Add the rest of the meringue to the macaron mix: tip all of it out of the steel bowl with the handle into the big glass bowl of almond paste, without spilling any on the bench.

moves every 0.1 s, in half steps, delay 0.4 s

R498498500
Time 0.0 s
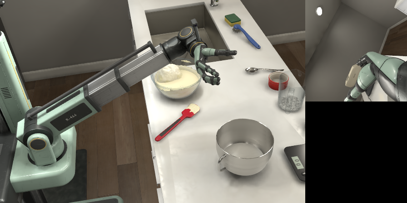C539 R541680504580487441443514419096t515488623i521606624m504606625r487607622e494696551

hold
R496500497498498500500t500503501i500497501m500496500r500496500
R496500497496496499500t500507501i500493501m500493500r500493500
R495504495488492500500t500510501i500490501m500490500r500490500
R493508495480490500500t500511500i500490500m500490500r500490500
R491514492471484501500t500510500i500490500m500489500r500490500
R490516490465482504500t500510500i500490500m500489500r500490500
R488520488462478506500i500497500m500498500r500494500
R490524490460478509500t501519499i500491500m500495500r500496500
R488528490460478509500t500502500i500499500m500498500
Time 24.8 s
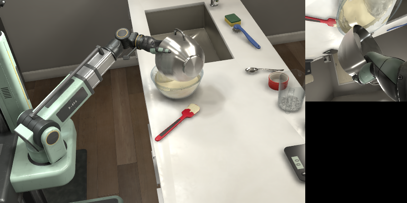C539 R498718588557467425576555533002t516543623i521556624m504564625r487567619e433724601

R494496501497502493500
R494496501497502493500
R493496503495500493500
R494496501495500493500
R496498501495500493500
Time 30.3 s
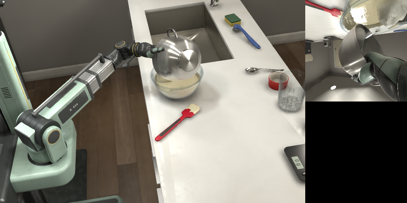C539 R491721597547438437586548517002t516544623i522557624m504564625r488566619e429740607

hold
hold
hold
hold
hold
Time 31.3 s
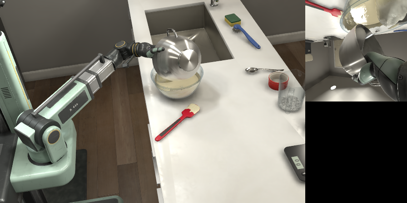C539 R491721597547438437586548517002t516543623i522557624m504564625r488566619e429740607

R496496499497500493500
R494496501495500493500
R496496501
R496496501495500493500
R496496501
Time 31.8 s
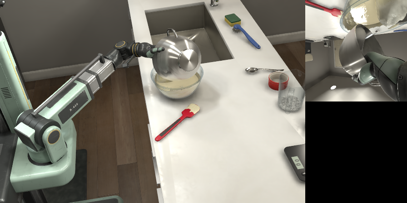C539 R491721597546437438586548517002t516543623i522557624m504564625r488566619e429740607

R496494501495500493500
R494494501497500493500
R496494501495500493500
R496496501
R496496501495500493500
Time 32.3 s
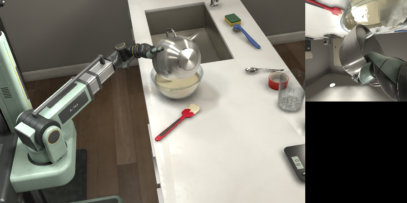C539 R491721599545434440587547515002t516543623i522557624m504564625r488566619e429742608

R496496501
R496494501495500493500
R496494501
R496494501495500493500
R493496503495500493500
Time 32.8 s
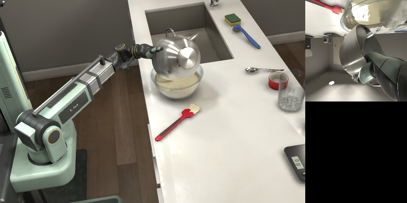C539 R490721600544432442588545514002t516543623i522557624m504563625r488566619e429743608

R495496503495500493500
R496496501497500493500
R496494501497500493500
R494494501495500493500
R494494501495500493500
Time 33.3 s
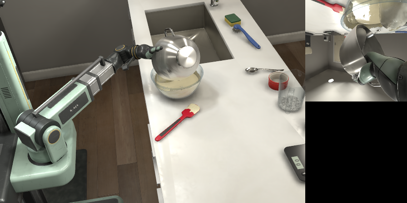C539 R489722601543429444589544512002t516544623i522557624m504563624r488565619e428745609

R496494501495500493500
R496494501497500493500
R496496501495500493500
R494496501495500493500
R496496501495500493500
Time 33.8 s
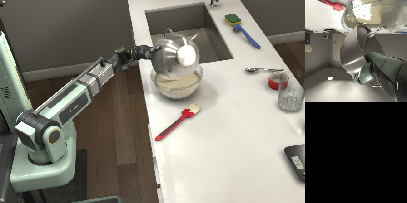C539 R489722602542427446590543511002t516544623i522557625m504563624r488565619e428746609

R496494501497500493500
R496494501497500491500
R494494501495500491500
R494496501
R494496501495502493500
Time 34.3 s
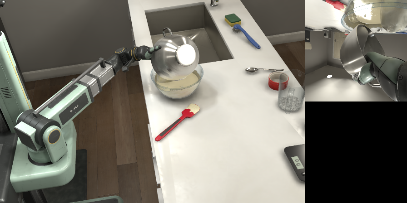C539 R488722603541424449590542510002t516544623i522557625m504563624r488565619e428748609

hold
R496496501495500493500
R494496499495500493500
R494496501495500493500
R494496501495500493500t501527486i499490497m501483492
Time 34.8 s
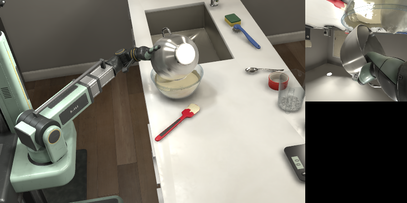C539 R487722604538422451591540508002t516544623i522558625m504563624r488565619e428750610

R496496501495500491500
R496496501
R496494499497500491500
R494494499497500493500
R494494499495500493500
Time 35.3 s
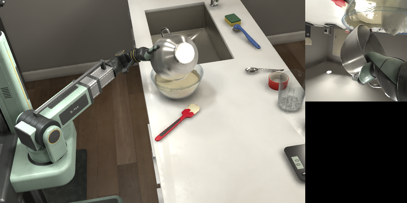C539 R486723605537419454592538507002t516544623i521558625m504563624r488564619e427751610

R494496501495500493500
R496496501495500493500
R496496501495502493500
R496496501495502491500
R494496501495500491500
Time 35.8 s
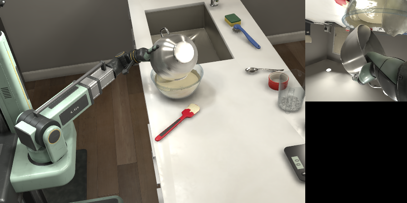C539 R486723606535417456593537506002t516544623i521558625m504563624r488564619e427753610

R494496501495500491500
R494496499495500493500i499489496r500496499
R494496499
R496496499495500493500
R496496501
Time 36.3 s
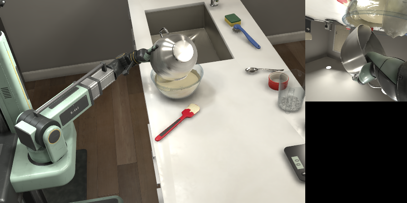C539 R485724607533415459594534504002t516544623i521558625m504563624r488564619e427755610

R496496501495500491500
R494496501495500491500
R494496501495500491500
R494496499495500493500
R496496499495502493500
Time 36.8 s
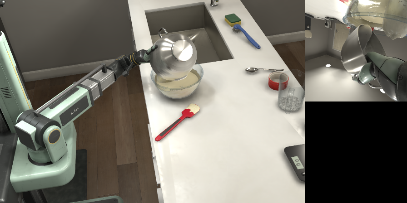C539 R484724608532413461594533503002t516544623i521558625m504563624r488564619e427756610

R496496499495502493500
R494496501495500491500
R494496501495500491500
R494496501494500491500t500526486i499488495m501483491
R496496501
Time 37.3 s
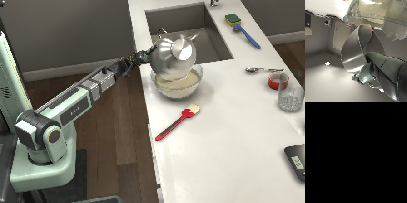C539 R483725609529411464595531502002t516544623i521558625m504563624r488564619e427758610

R496496501493500493500
R494496501493500493500
R494498501494500491500
R494498501495500491500
R496498501495500491500
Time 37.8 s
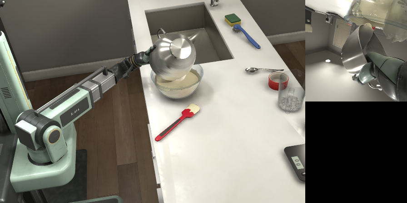C539 R482725610527409467596528501001t516544623i521558625m503563624r488563619e428760610

R496496501493500493500
R496496501493500493500
R496496501493500493500
R496496501493500493500
hold
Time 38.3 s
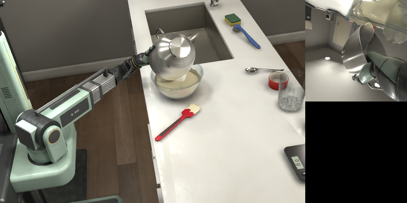C539 R482726611525407471597526500001t516544623i521558625m503562624r488562618e428762609

R496494499495500495500
hold
R498494498
hold
Rt499526486i500487495r499499500
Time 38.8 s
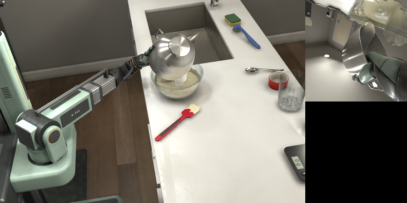C539 R481727612523406475597525499001t516544623i521558625m503562624r488562618e428764608

R498492498501500494500
hold
hold
R497494495
hold
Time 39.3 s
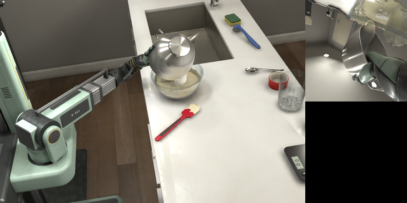C539 R481727612524406476597525499001t516544623i521558625m503562624r487562619e428764608

hold
hold
hold
hold
hold
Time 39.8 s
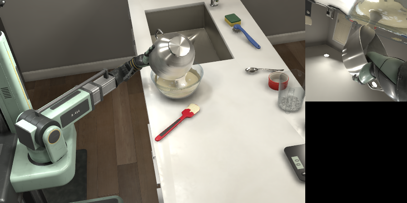C539 R481727612523406476597524499001t516544623i521558625m503562624r487562619e428764608

hold
hold
hold
Rt498526486m502485492
hold
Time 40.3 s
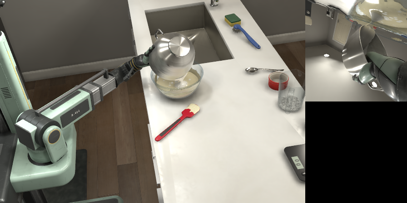C539 R481727612523406476597524499001t516544623i521558625m503562624r487562619e428764608

hold
Rm499487495r501498500
hold
hold
Rr500497499
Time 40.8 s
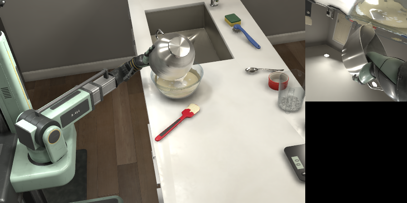C539 R481727612523406476597524499001t516544623i521558625m507561623r487563619e428764608

hold
hold
hold
hold
hold
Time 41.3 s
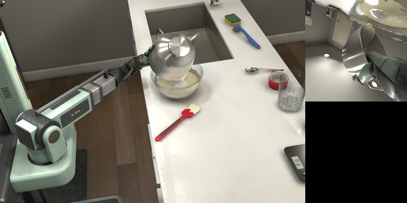C539 R481727612523406476597524499001t515544623i521558625m506561623r488562619e428764608

hold
hold
hold
hold
hold
